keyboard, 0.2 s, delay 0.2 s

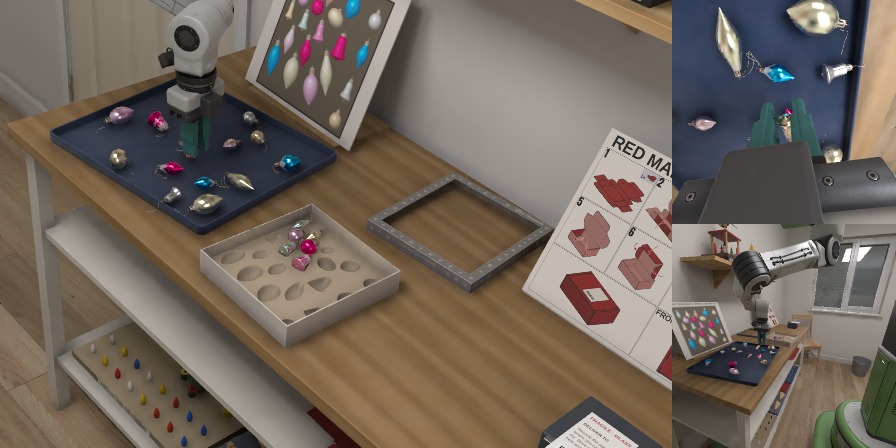R -164 997 1586, 0 100 1, -62 1 -79, 17. Base. Camera 1087, 5 59 81, 100 -9 0

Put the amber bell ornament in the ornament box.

> d26 f1 s34 e17 x1
